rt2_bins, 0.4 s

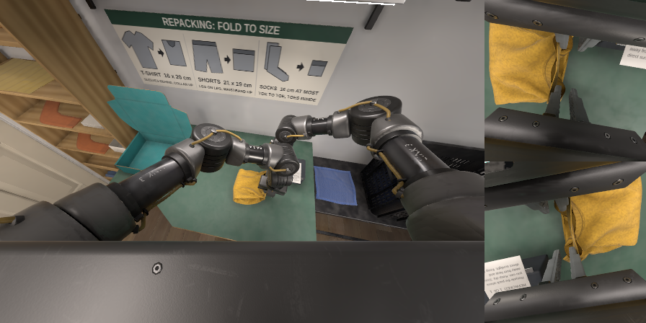R 491 -138 62, -11 9 -99, 19 98 7, 17. L 407 -120 61, 13 4 -99, -28 -96 -8, 17. Base. Head 0 57. Camera 120 0 765, 54 0 -84, 0 -100 0

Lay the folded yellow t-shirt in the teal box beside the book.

0 128 126 134 125 128 128 199 128 126 135 125 128 128 199 128 128 128 128 128
